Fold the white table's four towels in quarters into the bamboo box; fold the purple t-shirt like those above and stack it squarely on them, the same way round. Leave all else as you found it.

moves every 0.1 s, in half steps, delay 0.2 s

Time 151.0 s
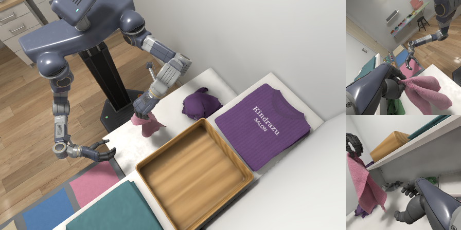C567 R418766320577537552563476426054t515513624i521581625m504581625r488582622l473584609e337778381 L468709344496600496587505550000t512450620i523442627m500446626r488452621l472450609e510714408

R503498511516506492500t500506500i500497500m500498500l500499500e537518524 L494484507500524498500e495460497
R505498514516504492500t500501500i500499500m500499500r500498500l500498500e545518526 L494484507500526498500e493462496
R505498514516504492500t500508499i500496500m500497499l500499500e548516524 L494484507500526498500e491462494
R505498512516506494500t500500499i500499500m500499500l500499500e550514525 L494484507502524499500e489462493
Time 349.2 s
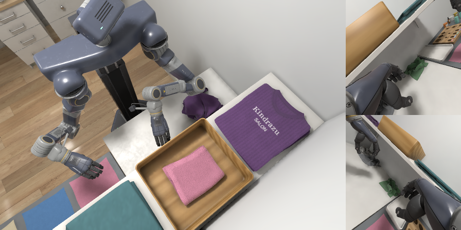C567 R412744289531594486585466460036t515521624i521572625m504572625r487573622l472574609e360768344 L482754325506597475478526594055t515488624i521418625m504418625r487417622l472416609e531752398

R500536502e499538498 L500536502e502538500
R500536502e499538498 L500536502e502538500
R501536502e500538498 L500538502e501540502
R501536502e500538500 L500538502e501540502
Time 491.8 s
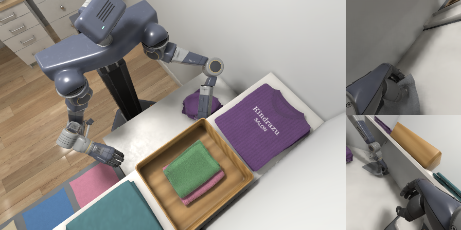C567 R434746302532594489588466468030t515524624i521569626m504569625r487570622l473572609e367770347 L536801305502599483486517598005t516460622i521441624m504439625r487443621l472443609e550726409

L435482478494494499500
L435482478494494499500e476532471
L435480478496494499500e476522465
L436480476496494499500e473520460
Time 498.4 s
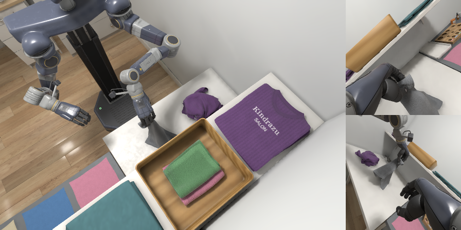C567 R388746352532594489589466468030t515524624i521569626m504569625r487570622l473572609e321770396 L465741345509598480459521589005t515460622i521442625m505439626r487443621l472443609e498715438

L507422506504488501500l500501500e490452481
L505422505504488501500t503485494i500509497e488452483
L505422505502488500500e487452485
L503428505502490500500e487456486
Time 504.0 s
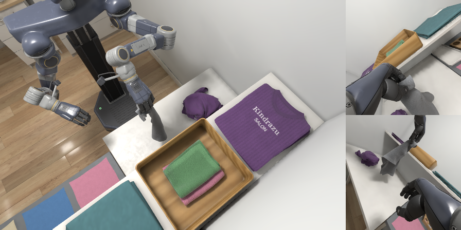C567 R388746352532594489589466468030t515524624i521569626m504569625r487570622l473572609e321770396 L467705346510598486444517581004t515460623i522443625m504440626r487443621l472446609e493692431

hold
R501498502502500499500
R506498501503502497500 L501498502500504500500
R511500498505504495500 L501498502500508500500
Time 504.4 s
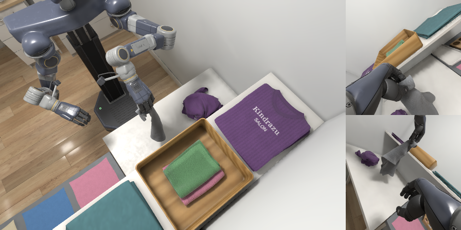C567 R388746352532594489589466468030t515524624i521569626m504569625r487570622l473572609e321770396 L467705346510598486444517581004t515460623i522443625m504440626r487443621l472446609e493692431

R515500498510504494500 L501498502500510500500
R519500497515506491500 L501498502500512500500
R521498497515506489500i500501500 L500498500500514500500
R521498497515506489500 L500498500500514500500r500501500
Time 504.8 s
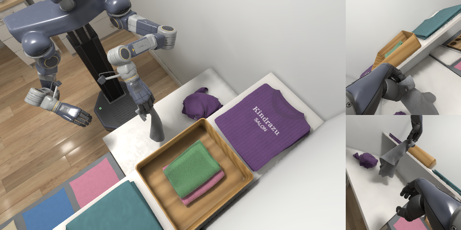C567 R391746351535594493587465464030t515524624i521569626m504569625r487570622l473572609e322770396 L467705346509599486448517584004t515460623i522443625m504440626r487443621l472446609e494693431

R522500495515508489500 L500498502498514500500
R522500495515508489500 L500498502498514500500
R521500497515506489500 L501498502500514500500i499511496r500502500
R520500495515506489500 L502500500500514500500
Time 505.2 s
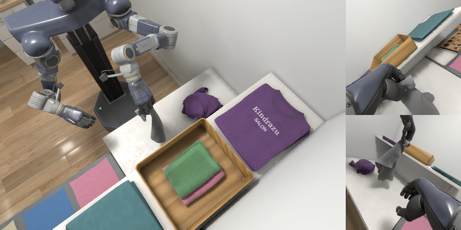C567 R397746350543590503581463454031t515524624i521570626m504569625r487570622l473572609e325771395 L467705345508598484459518589004t515460623i522443625m503440626r487444621l472446609e496695433

R522500495515506489500 L500500500500516500500
R522500495515508489500 L500498500500516500500r500502499
R521500497515508489500 L500498502500514500500
R521500497515506489500 L500498502500514500500
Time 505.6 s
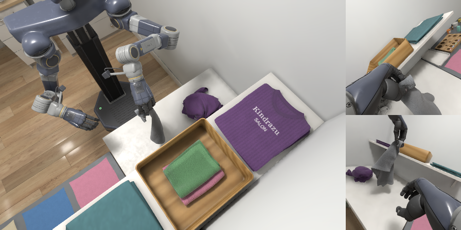C567 R401746349549586511576463447031t515524624i521570626m504569625r487570622l473572609e326772395 L468705345506598484468518593004t516460623i522443625m503440626r487445621l472446609e497697434

R519500497515506489500 L500498500500514500500
R521500497515508489500 L500498500500514500500
R522500495515508489500t500499500m500501500r500501500l500501500 L500498500500516502500
R522500495513506489500 L500500502500516500500e504502507
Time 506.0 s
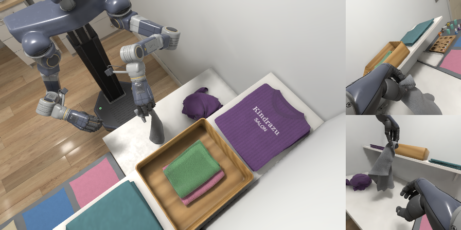C567 R407746348557580519570464438031t515524624i521570626m504569625r487570622l473572609e329773396 L468705344504598483480517596004t516460623i522442625m503441626r487446621l472446609e497699436

R521500497515506489500e505502503 L501498502500514500500
R519500497515508489500 L502496500500514500500
R519500497515508489500 L500498500500514500500
R521502497515506489500 L500502502500514500500
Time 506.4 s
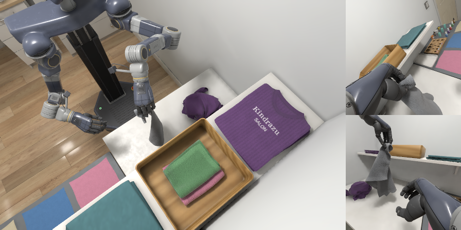C567 R412746347564573524564467431032t515524624i521570626m504570625r487571622l473573609e331774396 L468705344502599483490517598003t517460623i522442625m503441626r487446620l472446609e498699437

R522500495515506491500 L500498500498514500500
R522500495515508489500 L500498500500516500500
R521500497515508489500 L500498500500516500500
R521502497515506489500 L498498501500514500500
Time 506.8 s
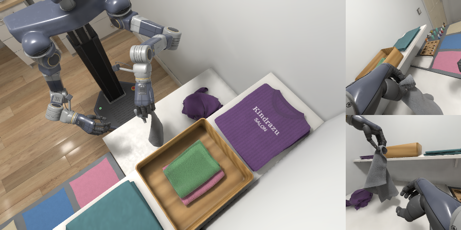C567 R418746346571564529557471423032t515523624i521570626m504570625r487571622l473573609e334774399 L468705344500598482502518598003t517460623i522442625m503441626r487446620l472446609e499701437

R521500497515506489500 L498498501500514500500
R519500497515508489500 L500498500500516500500
R519502497515508489500i500501500 L500498500500514500500
R521502497515506489500 L500500500500514500500
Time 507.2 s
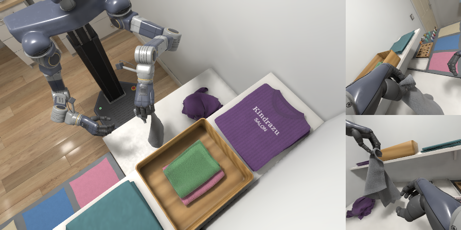C567 R422746345577555532552476418032t515523624i521570626m504570625r487571622l473573609e335775399 L468705343498599483512517598003t517460623i522442625m503442626r487447620l472446609e498702437

R521500497515506489500 L500500500500516500500
R521500497515508489500 L500498500500514500500m501507497
R521502497515508489500 L498498501500514500500l500501500
R521502497515506489500 L500498502500514500500
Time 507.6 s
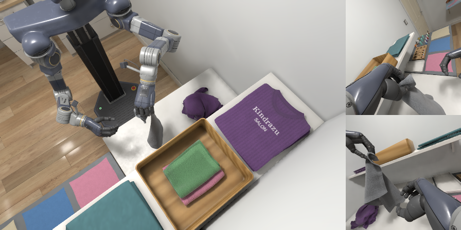C567 R428746343583543534545483412032t515523624i521571626m504570625r487571622l473573609e338776401 L468705343496599483525517595002t518460623i522442625m504443625r487447620l472446609e498704435

R521500497515506489500t500499500 L500498500500514500500
R521500499515508489500 L500498500500516500500
R521502499515508491500 L498500500500516500500
R521502497515506491500 L500498500500514500500
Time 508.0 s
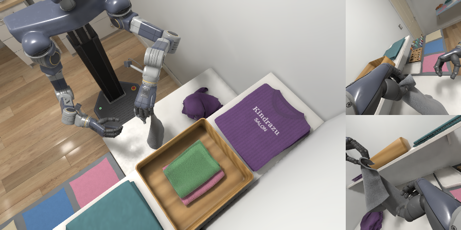C567 R433747343587534535540490409032t515523624i521571626m504570625r487571622l473573609e339776402 L468705342494599484533517593002t518460623i522442625m504443625r487447620l472447609e497704434

R521502497515506489500 L500498500500514500500
R521500497515508489500 L500498500500514500500
R521500497515508489500m500501500r500501500l500501500 L498498501500514500500
R521502497515506489500 L500498502498514500500
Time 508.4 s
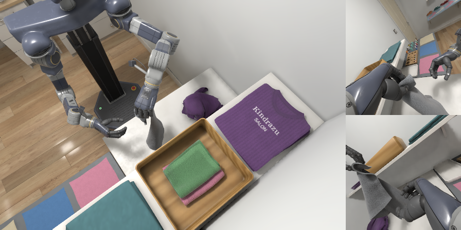C567 R438747341592522533534499406033t515523624i521571626m504570625r487571622l473573609e341777403 L468705342492599485545517588002t518460623i522442625m504444625r487447620l472447609e495704432

R521502499515506489500 L500498500498516500500
R521500499515508489500 L500500500500516500500
R521500497515508489500 L498498500500514500500
R519500498513506491500 L498498500500512500500
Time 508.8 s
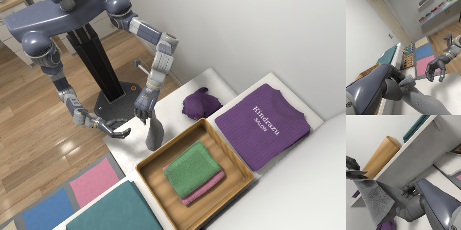C567 R444747341595511530529508405034t515523624i521571626m504571625r487572622l473574609e342777404 L468705341490598485555518582002t518460623i522442625m504444625r487447620l472447609e494704430

R516500500512504493500 L498498501500512500500
R510500500510504494500 L498498501500508500500
R506500499 L500498502500504498500
hold
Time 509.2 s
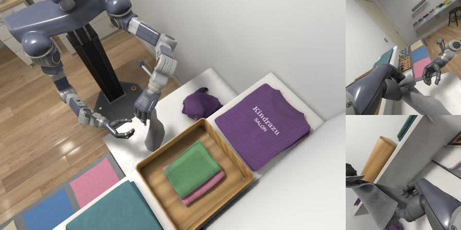C567 R448747340596502527526516405034t515523624i521571626m504571625r487572622l473574609e343777403 L468705341489598486562518576002t518460623i522442625m504444625r487447620l472447609e492703428

R500498502500500498500
hold
hold
hold
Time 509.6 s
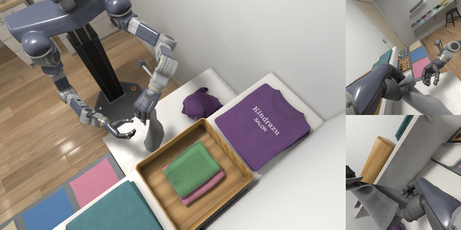C567 R449747340597500526526517405034t515523624i521571626m504571625r487572622l473574609e343777403 L468705341489599487563517575002t518460623i522442625m504444625r487447620l472447609e492703428

hold
hold
hold
hold
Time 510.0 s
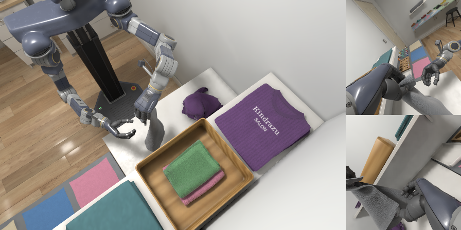C567 R449747340597500526526517405034t515523624i521571626m504571625r487572622l473574609e343777403 L468705341489599487563517576002t518460623i522442625m504444625r487447620l472447609e492703428

hold
hold
hold
hold
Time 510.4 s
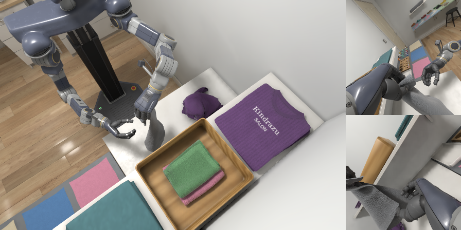C567 R449747340597500526526517405034t515523624i521571626m504571625r487572622l473574609e343777403 L468705341489599487563517576002t518460623i522442625m504444625r487447620l472447609e492703428

hold
hold
hold
hold
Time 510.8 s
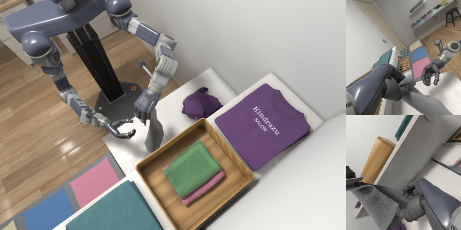C567 R449747340597500526526517405034t515523624i521571626m504571625r487572622l473574609e343777403 L468705341489599487563517576002t518460623i522442625m504444625r487447620l472447609e492703428

hold
hold
hold
hold
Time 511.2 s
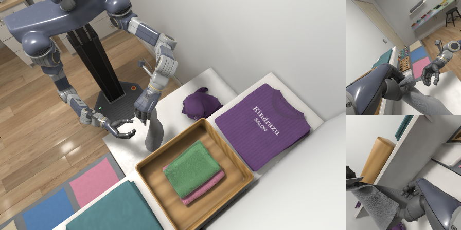C567 R449747340597500526526517405034t515523624i521571626m504571625r487572622l473574609e343777403 L468705341489599487563517576002t518460623i522442625m504444625r487447620l472447609e492703428

hold
hold
hold
R500500498500498500500
R501500494500494500500
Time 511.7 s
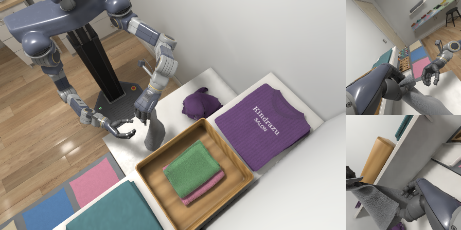C567 R449747340597500526526517405034t515523624i521571626m504571625r487572622l473574609e343777403 L468705341489599487563517576002t518460623i522442625m504444625r487447620l472447609e492703428

R505502487500488498500
R509504482500482498500e486482441
R510504478500476498500
R510504478501474496500
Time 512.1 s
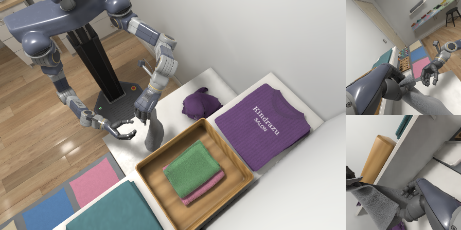C567 R450747338595499531530517406034t515523624i521571626m504571625r487572622l473574609e342776399 L468705341489599487563517576002t518460623i522442625m504444625r487447620l472447609e492703428

R509504480501474494500
R509502482501474496500
R510500486501474496500
R507500487501474496500
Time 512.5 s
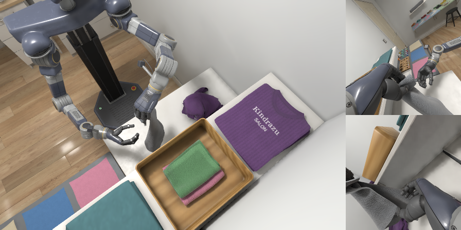C567 R452749333587496548548517414034t515523624i521571626m504571625r487572622l473574609e341771385 L468705341489599487563517576002t518460623i522442625m504444625r487447620l472447609e492703428

R507500487501474496500
R507500489503474497500
R506500493503474497500
R505498495501474496500
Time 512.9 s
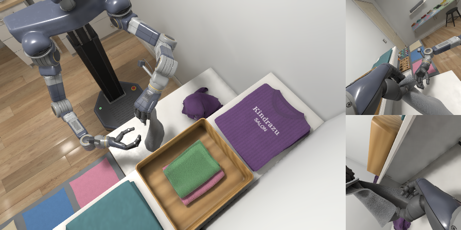C567 R454749330574493567567516428034t515523624i521571626m504571625r487572622l473574609e347763371 L468705341489599487563517576002t518460623i522442625m504444625r487447620l472447609e492703428

R505498497501474496500
R505500497501474496500
R504500501501478496500
R507498506500484498500
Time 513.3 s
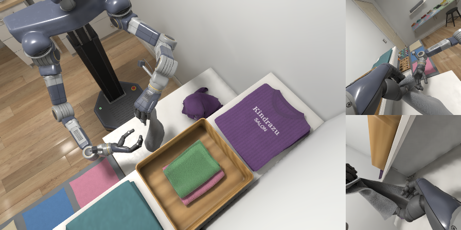C567 R454749329558490580581514443034t515523624i521571626m504571625r487572622l473574609e355755363 L468705341489599487563517576002t518460623i522442625m504444625r487447620l472447609e492703428

R514496518
R520494530500498500500
R526494537
R528494538e502508507
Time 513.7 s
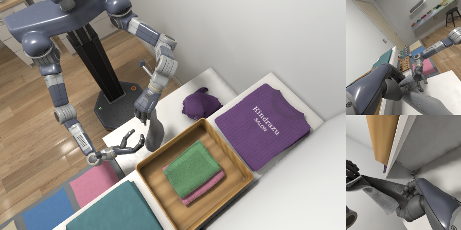C567 R456749330550488586586513451034t515523624i521571626m504571625r487572622l473574609e359752361 L468705341489599487563517576002t518460623i522442625m504444625r487447620l472447609e492703428

R524496537
R521496534
R520494530
R514494526
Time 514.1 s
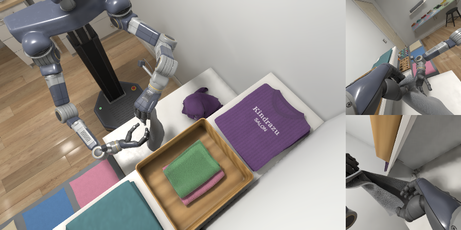C567 R462748338550488586586513452034t515523624i521571626m504571625r487572622l473574609e359755363 L468705341489599487563517576002t518460623i522442625m504444625r487447620l472447609e492703428

R509496521
R505498512
R502498507
R499498504
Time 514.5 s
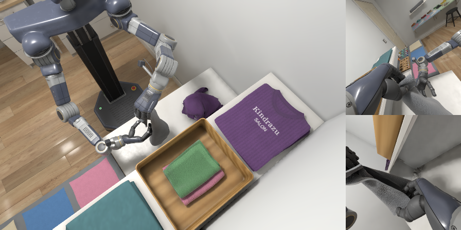C567 R465747343550488586586514451034t515523624i521571626m504571625r487572622l473574609e359757365 L468705341489599487563517576002t518460623i522442625m504444625r487447620l472447609e492703428

hold
hold
hold
hold
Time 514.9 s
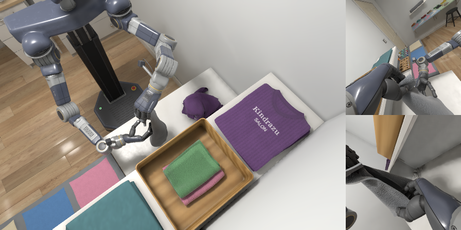C567 R466747344550488586586513452034t515523624i521571626m504571625r487572622l473574609e359757365 L468705341489599487563517576002t518460623i522442625m504444625r487447620l472447609e492703428

hold
hold
hold
hold
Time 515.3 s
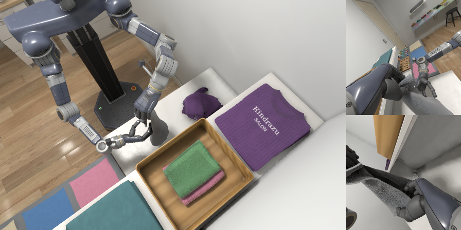C567 R466747344550488586586513452034t515523624i521571626m504571625r487572622l473574609e359757365 L468705341489599487563517576002t518460623i522442625m504444625r487447620l472447609e492703428

hold
hold
hold
hold
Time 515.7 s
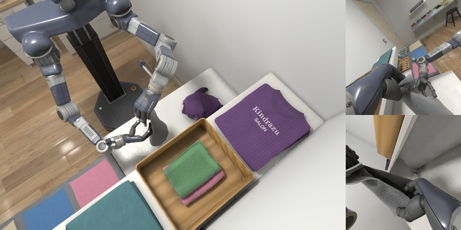C567 R466747344550488586586513452034t515523624i521571626m504571625r487572622l473574609e359757365 L468705341489599487563517576002t518460623i522442625m504444625r487447620l472447609e492703428

hold
hold
hold
hold
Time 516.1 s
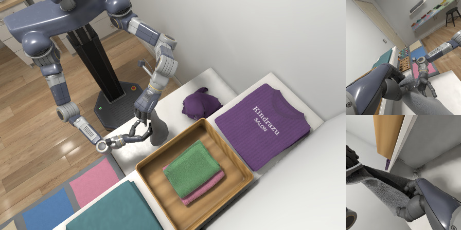C567 R466747344550488586586513452034t515523624i521571626m504571625r487572622l473574609e359757365 L468705341489599487563517576002t518460623i522442625m504444625r487447620l472447609e492703428

hold
hold
hold
hold
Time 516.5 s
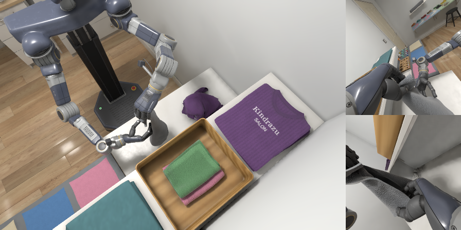C567 R466747344550488586586513452034t515523624i521571626m504571625r487572622l473574609e359757365 L468705341489599487563517576002t518460623i522442625m504444625r487447620l472447609e492703428

hold
hold
hold
hold
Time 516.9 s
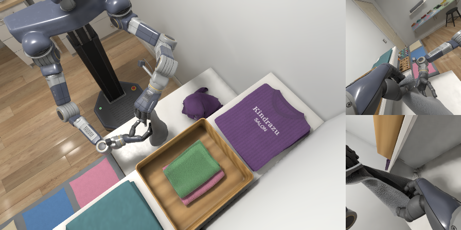C567 R466747344550488586586513452034t515523624i521571626m504571625r487572622l473574609e359757365 L468705341489599487563517576002t518460623i522442625m504444625r487447620l472447609e492703428

hold
hold
hold
hold
